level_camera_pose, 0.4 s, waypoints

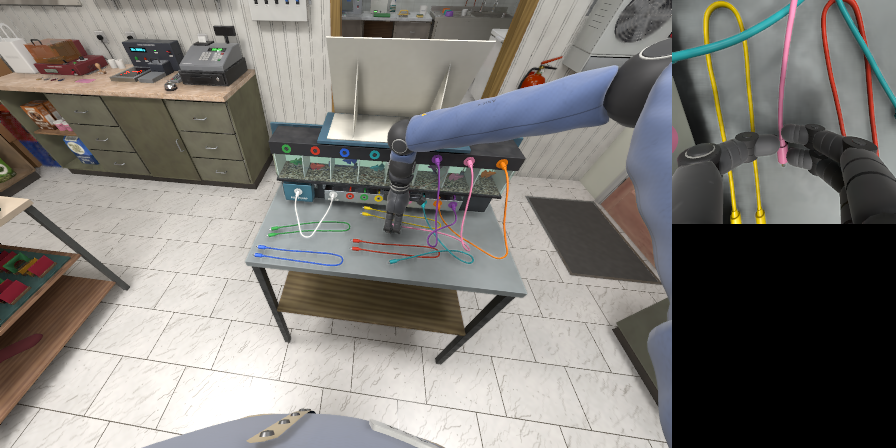R 217 692 631, 9 100 -2, -40 1 -92, 4, tips 0 -16 159, 15 6 160, -15 14 160. Base. Camera 707, 0 73 68, 100 0 0
R554673408509600498460501408004t500500500i500500500m500500500 B500500500

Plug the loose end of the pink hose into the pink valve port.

R556665407509600498460501408000t500503498i500499499m500497499
